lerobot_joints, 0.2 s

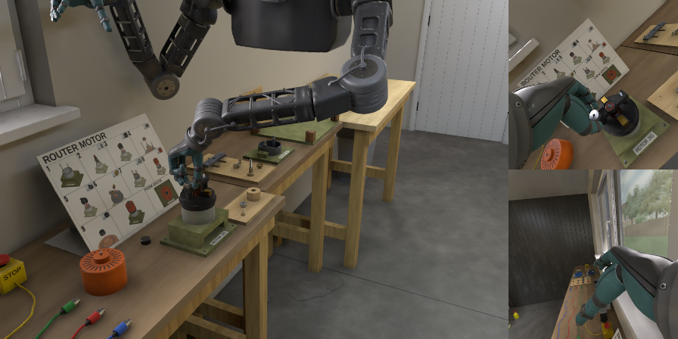R joints 7 27 28 142 49 -78 45, 475 -318 1425, 56 55 -62, 83 -40 39, 96, tips 15 -12 123, 21 106 124, 4 106 125, -13 107 122. L joints 58 19 -89 86 85 -50 -44, 417 -86 1024, 0 0 -100, 21 98 1, 26, tips 15 -26 124, 23 -67 125, 6 -67 125, -10 -40 65. Torso joints 755. Base. Camera 1327 596 1548, -81 -43 -40, -47 88 -1
{"right_j1.pos": 6.6, "right_j2.pos": 26.9, "right_j3.pos": 28.4, "right_j4.pos": 141.6, "right_j5.pos": 48.7, "right_j6.pos": -77.7, "right_j7.pos": 44.5, "right_grip.pos": 100, "right_thumb_x.pos": 15.0, "right_thumb_y.pos": -12.0, "right_thumb_z.pos": 123.1, "right_index_x.pos": 21.1, "right_index_y.pos": 105.7, "right_index_z.pos": 124.2, "right_middle_x.pos": 4.0, "right_middle_y.pos": 106.3, "right_middle_z.pos": 125.3, "right_ring_x.pos": -12.5, "right_ring_y.pos": 106.7, "right_ring_z.pos": 121.6, "left_j1.pos": 58.0, "left_j2.pos": 18.8, "left_j3.pos": -88.8, "left_j4.pos": 85.8, "left_j5.pos": 85.1, "left_j6.pos": -49.8, "left_j7.pos": -44.1, "left_grip.pos": 27, "left_thumb_x.pos": 15.2, "left_thumb_y.pos": -26.0, "left_thumb_z.pos": 124.3, "left_index_x.pos": 23.4, "left_index_y.pos": -67.1, "left_index_z.pos": 125.2, "left_middle_x.pos": 6.3, "left_middle_y.pos": -67.0, "left_middle_z.pos": 124.7, "left_ring_x.pos": -10.0, "left_ring_y.pos": -39.9, "left_ring_z.pos": 65.5, "t1.pos": 755.5, "forward.pos": 0.0, "left.pos": 0.0, "turn_left.pos": 0.0}

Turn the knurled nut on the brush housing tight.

{"right_j1.pos": 6.7, "right_j2.pos": 26.9, "right_j3.pos": 28.3, "right_j4.pos": 141.6, "right_j5.pos": 48.6, "right_j6.pos": -77.7, "right_j7.pos": 44.6, "right_grip.pos": 100, "right_thumb_x.pos": 14.9, "right_thumb_y.pos": -12.0, "right_thumb_z.pos": 123.1, "right_index_x.pos": 21.1, "right_index_y.pos": 105.6, "right_index_z.pos": 124.3, "right_middle_x.pos": 3.9, "right_middle_y.pos": 106.3, "right_middle_z.pos": 125.3, "right_ring_x.pos": -12.6, "right_ring_y.pos": 106.7, "right_ring_z.pos": 121.6, "left_j1.pos": 55.2, "left_j2.pos": 22.2, "left_j3.pos": -88.3, "left_j4.pos": 93.4, "left_j5.pos": 65.3, "left_j6.pos": -44.6, "left_j7.pos": -13.3, "left_grip.pos": 27, "left_thumb_x.pos": 14.9, "left_thumb_y.pos": -25.7, "left_thumb_z.pos": 124.4, "left_index_x.pos": 23.3, "left_index_y.pos": -67.0, "left_index_z.pos": 125.2, "left_middle_x.pos": 6.3, "left_middle_y.pos": -67.0, "left_middle_z.pos": 124.7, "left_ring_x.pos": -10.5, "left_ring_y.pos": -39.9, "left_ring_z.pos": 65.3, "t1.pos": 755.6, "forward.pos": 0.0, "left.pos": 0.0, "turn_left.pos": 0.0}
